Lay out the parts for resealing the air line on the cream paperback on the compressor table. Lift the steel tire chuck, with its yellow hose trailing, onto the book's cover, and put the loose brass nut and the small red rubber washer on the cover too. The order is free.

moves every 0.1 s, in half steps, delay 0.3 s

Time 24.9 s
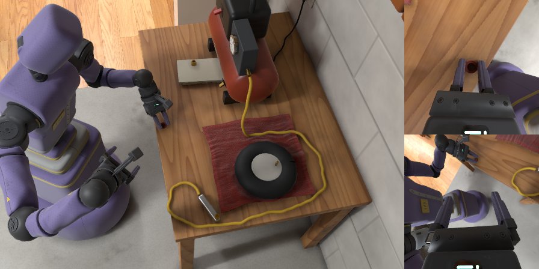C560 R457744369521561577577538448068e401745325 L477809434535581453420500440022e413794477

L513452569500474500500
L517466578500468500500
L519478584500464500500
L519488586500464500500
L520494588500464500500
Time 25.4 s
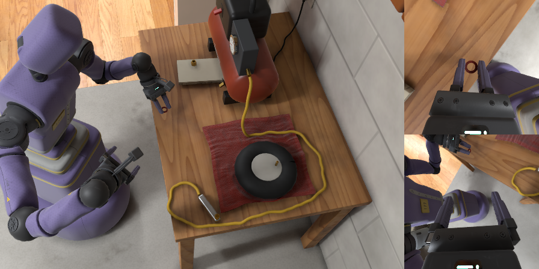C560 R457744369521561577577538449068e401745325 L478796445541581457427500431022e417792480

L520498590502462500500
L520500588502462500500
L520500588500464502500
L522502589500464500500e509490518
L522504587502466500500
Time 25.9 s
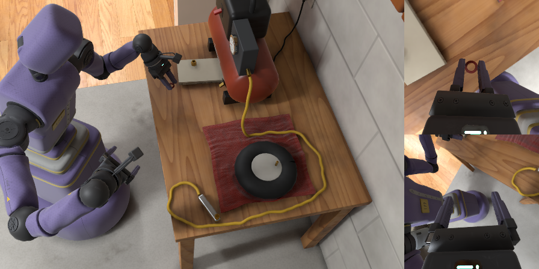C560 R457744369521561577577538449068e401745325 L484792468553580473454500411022e416791484

L520508580502474500500
L519512567502484500500
L512516542
L507518519
L501512506
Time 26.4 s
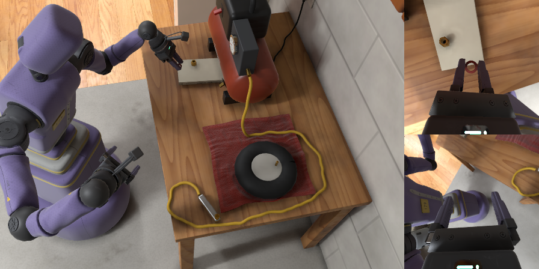C560 R457744369521561577577538448068e401745325 L490793491558581489483499402022e418788488

hold
hold
hold
hold
hold
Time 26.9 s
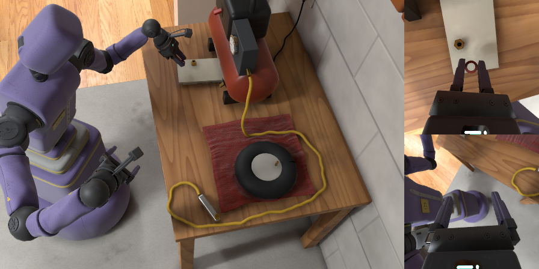C560 R457744369521561577577538448068e401745325 L492797497558581491486500401022e418788488

L500498500
hold
L498498499
L498498499
hold
L500500500
L504516499e507506488
L510530498e510512475
L510530498e509510477
L504524499500500500515
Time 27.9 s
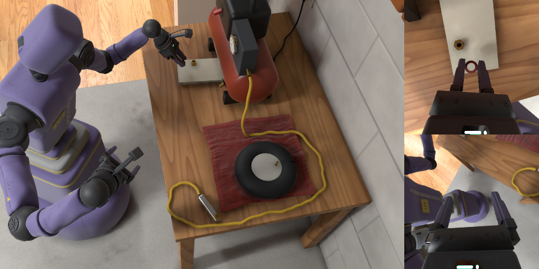C560 R457744369521561577577538448068e401745325 L493798497558581491486500401022e419788488

hold
hold
L498498500
hold
hold
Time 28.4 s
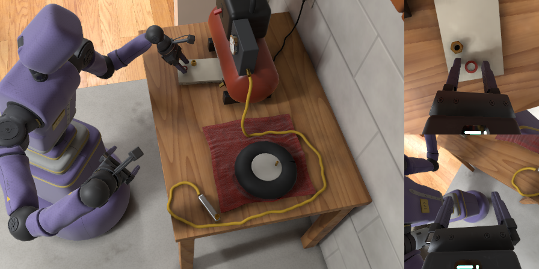C560 R457744369521561577577538448068e401745325 L494804497558581491485500401037e419790484

L496478493
L493458479500500500512
L498456449500502500500
L505462419500504498500
L508472399499508496500e532514455
L509480393497514497500e535518434
L511486388495518495500e533516426
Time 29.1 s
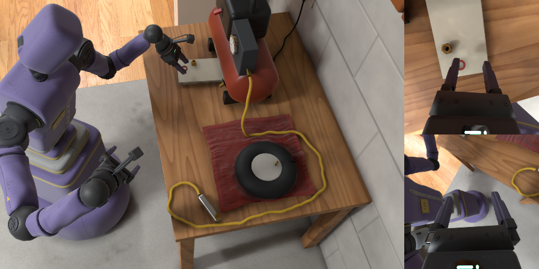C560 R457744369521561577577538448068e401745325 L494796488558581491484500401048e421790483

L513490388495522495500e529512417
L513494388497522495500e526508403
L513494388496522493500e518502397
L513496388496522493500e509494401
L513496388497522495500e504490423
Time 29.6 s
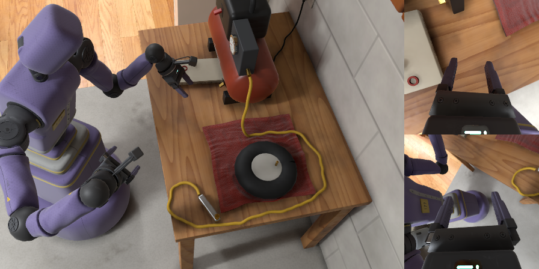C560 R457744369521561577577538448068e401745325 L498792459559578480470499405049e429794466

L512498390497522495500e503490446
L512498392494520493500e504490458
L512498390494520493500e507488461
L512498390497522495500e509484463
L512500392497522495500e514480464
